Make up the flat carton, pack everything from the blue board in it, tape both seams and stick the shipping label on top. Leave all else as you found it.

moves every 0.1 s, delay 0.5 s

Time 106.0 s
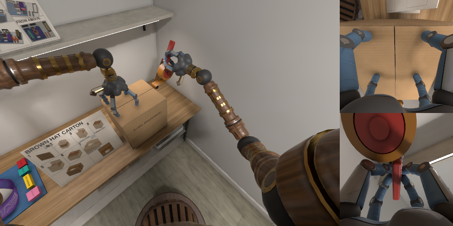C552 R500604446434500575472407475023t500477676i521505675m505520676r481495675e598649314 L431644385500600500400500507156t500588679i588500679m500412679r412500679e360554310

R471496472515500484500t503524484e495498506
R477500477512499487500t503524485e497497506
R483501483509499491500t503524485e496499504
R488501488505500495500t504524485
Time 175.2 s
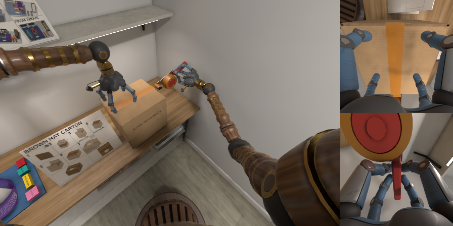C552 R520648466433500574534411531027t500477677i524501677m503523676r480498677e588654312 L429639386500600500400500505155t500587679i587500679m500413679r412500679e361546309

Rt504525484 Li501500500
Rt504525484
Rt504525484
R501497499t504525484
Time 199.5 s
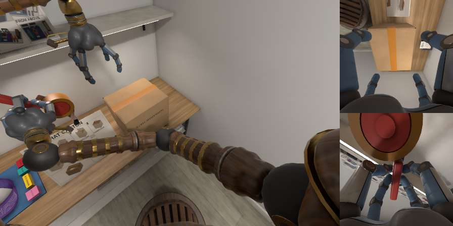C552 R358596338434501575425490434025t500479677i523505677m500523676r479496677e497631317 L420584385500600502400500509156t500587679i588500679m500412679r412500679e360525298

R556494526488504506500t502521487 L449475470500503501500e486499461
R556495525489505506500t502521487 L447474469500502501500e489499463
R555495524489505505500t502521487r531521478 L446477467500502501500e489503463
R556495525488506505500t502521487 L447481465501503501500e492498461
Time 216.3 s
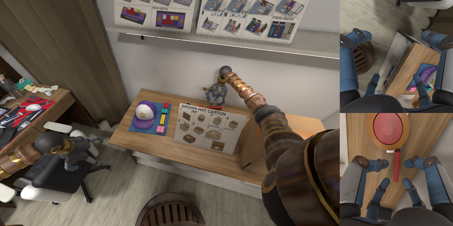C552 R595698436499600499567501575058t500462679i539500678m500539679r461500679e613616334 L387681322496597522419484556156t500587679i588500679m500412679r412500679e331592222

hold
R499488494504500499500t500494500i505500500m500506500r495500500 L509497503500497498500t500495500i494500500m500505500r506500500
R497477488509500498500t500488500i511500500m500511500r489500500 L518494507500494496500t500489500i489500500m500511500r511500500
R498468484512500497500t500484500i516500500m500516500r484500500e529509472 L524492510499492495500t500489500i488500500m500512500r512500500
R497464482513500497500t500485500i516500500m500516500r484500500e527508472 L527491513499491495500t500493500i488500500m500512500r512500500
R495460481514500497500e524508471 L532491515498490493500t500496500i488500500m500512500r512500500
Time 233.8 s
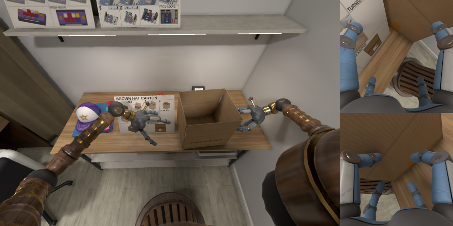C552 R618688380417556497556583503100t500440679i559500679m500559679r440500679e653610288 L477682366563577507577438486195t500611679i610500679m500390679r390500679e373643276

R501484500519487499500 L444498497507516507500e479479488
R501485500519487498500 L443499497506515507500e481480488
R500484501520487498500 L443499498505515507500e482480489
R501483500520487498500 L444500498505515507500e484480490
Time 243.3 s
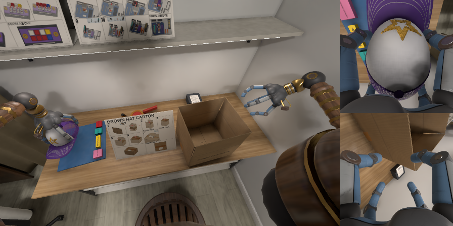C552 R622646383430571511462450578099t500440679i559500679m500559679r440500679e661605271 L331679360499600500434500424158t500591681i586502681m499413681r415500681e333590258

L558477500499514499500e502488516
L561482502499510499500i489494501m503515501r513500501e504494522
L562485503499509499500e505495525
L561485503500509499500i489497501m502513501r511501501e506493527
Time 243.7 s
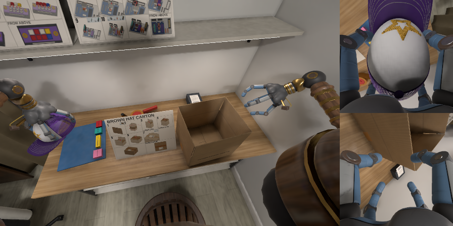C552 R622646383430571511462450578099t500440679i559500679m500559679r440500679e661605271 L340657355499600501408499461156t500590681i584502681m498414681r417501680e329576252

L561485502500509499500t500493501i490498500r511501500e508495530
L561485502499509499500i490499500m501512500e511495536
L561486502499510499500e512494537
L562486503500509499500e515494540
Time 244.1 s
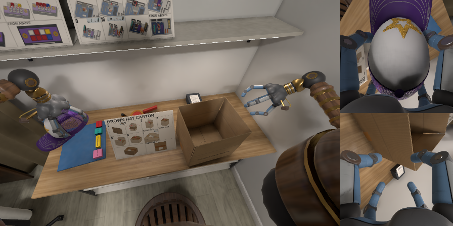C552 R622646383430571511462450578099t500440679i559500679m500559679r440500679e661605271 L366647355499600500402499480154t500590681i582500681m500417681r419501681e330570256

L561485503500509499500i491499500m500511500e518493542
L560485502499509499500e520495543
L560485501500509499500e524496544
Re500499503 L560486501500509499500r510502500e527495544
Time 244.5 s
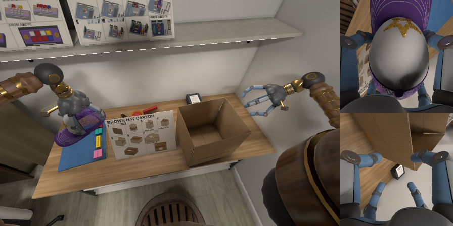C552 R622647383430571511462450578099t500440679i559500679m500559679r440500679e660605271 L393642356499600500400499494152t500589681i581500681m500418681r419501681e333568268

L560486502500509499500i492499500e530494544
L560487502500508499500e534495544
L560489501500507499500e536494542
L561492499500506499500i492499500e541497542
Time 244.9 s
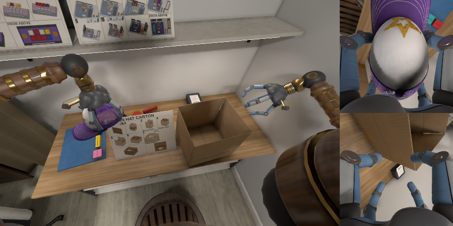C552 R622646383430571511462450578099t500440679i559500679m500559679r440500679e660605271 L420635357499600500400499508150t500589681i580501681m499419681r420501681e341564286

L561494499500505499500e543499540
L561496498500504499500i492500500m501509500r510502500e547497538
L561499497500503499500e548501535
L557500497501503499500e546503530
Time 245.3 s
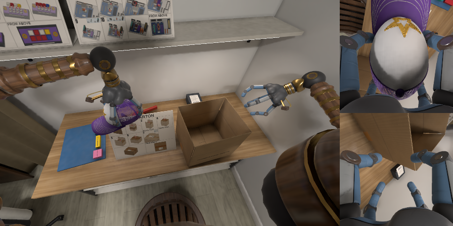C552 R622646383430571511462450578099t500440679i559500679m500559679r440500679e660605271 L447629358499600500402499521149t500588681i580501681m499420681r420501681e354560305

L534499498r509503500e531502518
L509499498e509502505
Lt499491500i481499498m501519498r521503497e500502500
L496499498500500499500t499481498i479499497m501521497r523503497
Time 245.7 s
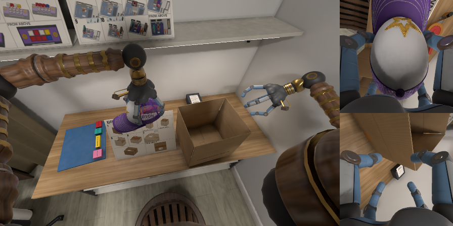C552 R622646382430571511462451578099t500440679i559500679m500559679r440500679e660604270 L475627357499600499404499528149t500588681i580502681m499420681r420501681e373558323

hold
Li481499498r521502498
hold
L514499499
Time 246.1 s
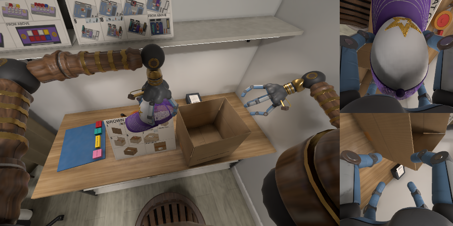C552 R621646382430571511462450578099t500440679i559500679m500559679r440500679e659605270 L487627357499600500404499530148t500588681i579502681m499421681r420502681e386559330

L538500498500501500500m502518499r520504498e538498518
L557500497500502500500e556499524
L563500497501503500500e559500522
L563500497501503500500e559501518
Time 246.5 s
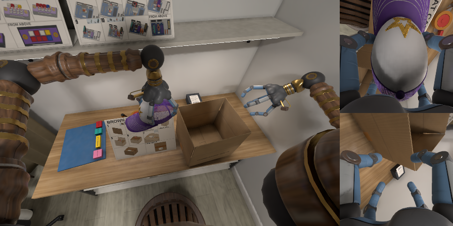C552 R622647382430571511462450578099t500440679i559500679m500559679r440500679e660605270 L487628357500600500404500530142t500585679i576503679m499423679r423501680e386560330

L561501496501502500500t499486500r519506498e559501514
L560500496501502499500e560500510
L560500497501502499500e562504507
L561499497501502499500e561503503
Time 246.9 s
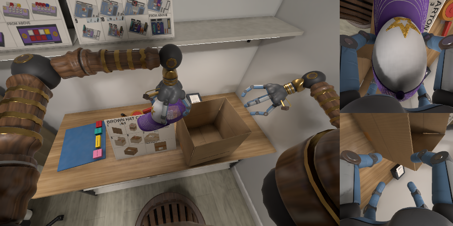C552 R622646382430571511462450578099t500440679i559500679m500559679r440500679e660605270 L506628356500600499405500531139t500583679i575503679m498425679r424501679e400559337

L561500497501503499500t499487500i485496499m503516499r518507498e562500499
L561501497e562503495
L561500497501502499500e563502491
L554512497501502499500e558509489
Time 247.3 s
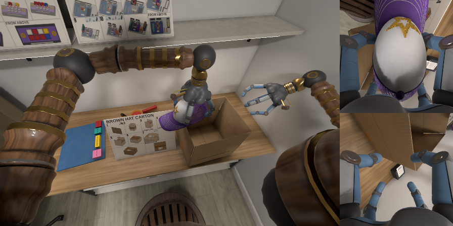C552 R621645382430571511462451578099t500440679i559500679m500559679r440500679e660604270 L533628355499600500406499535137t500583679i574504679m498426679r425501679e427557343

L542530498e545519490
L525547499502501499500e529529491
Re498503504 L509557499t499487500i485497499m504514499e514533495
L500561500e506532496
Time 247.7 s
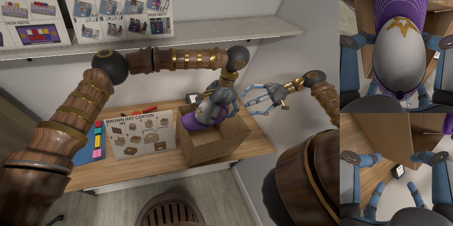C552 R621645382430571511462450578099t500440679i559500679m500559679r440500679e660604270 L561628354499600499407499538136t500582679i574503679m498426679r425502679e454558342

L497563500e504536495
L497561499e506534494
L498562499e507535491
L498562499e509536489
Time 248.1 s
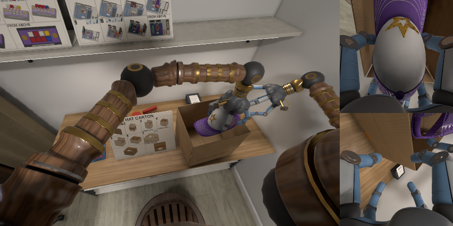C552 R621647382430571511462450578099t500440679i559500679m500559679r440500679e659605270 L577646353498600499408499540135t500582679i574503679m498427679r426503679e474567337

L497561499e510533488
L497554499e510530488
L498543499e510525488
L498532499e509518490
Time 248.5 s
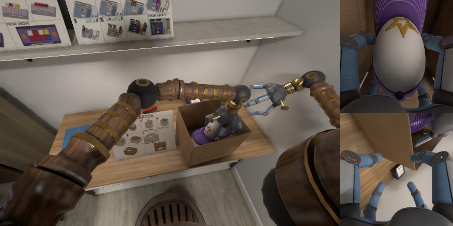C552 R621646382430571511462450578099t500440679i559500679m500559679r440500679e659605270 L578672353499600500408499540135t500581679i574503679m499427679r426503679e476580335

L498522499e507513492
L498516499e507510493
L499514499e507510492
L498514499e508509493
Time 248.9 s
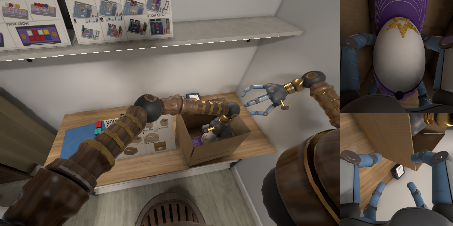C552 R621646382430571511462450578099t500440679i559500679m500559679r440500679e659605270 L577698353499600500408499540135t500581679i574503679m499427679r426503679e480595331

L498513499t499488500i485499499r517504499
L499509499
hold
L499499499
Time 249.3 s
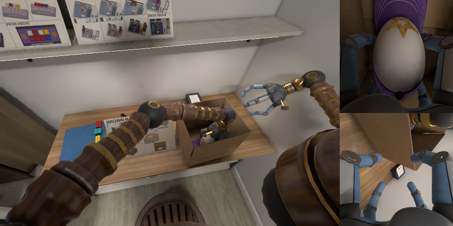C552 R621646382430571511462450578099t500440679i559500679m500559679r440500679e659605270 L577708353499600500408499540135t500581679i574502679m499427679r426503679e482601328

hold
hold
hold
hold
